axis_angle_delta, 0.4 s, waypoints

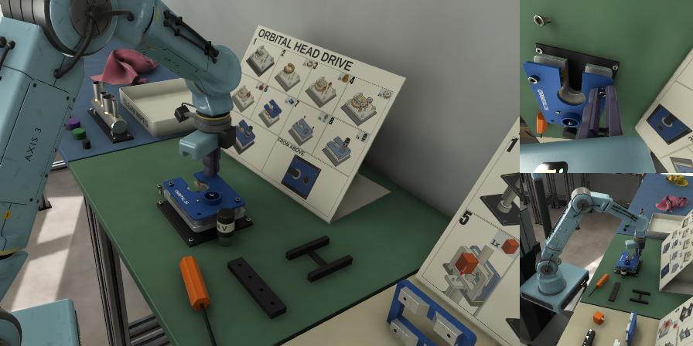R 475 297 67, 0 -1 -100, 81 59 -1, 9. Base. Camera 221 -458 542, 36 77 -52, 92 -40 5

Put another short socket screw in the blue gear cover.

position: 0.0 -0.3 0.0; rotation: 0.01 -0.01 -1.00 51.5; gripper: 0.1
base: 0.0 0.0 0.0
